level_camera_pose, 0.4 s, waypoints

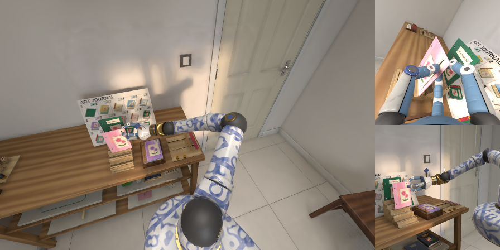R -335 579 528, -99 14 -1, 0 5 100, 9, tips 0 -2 141, 13 11 147, -14 11 147. Base. Camera 1600, 0 70 71, 100 0 0
R416645382401514499500505600009t500500500i500500500m500500500 B500500500

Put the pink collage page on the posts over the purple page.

R431644386404526496507539592000t500505497i498490498m501490498 B500499500
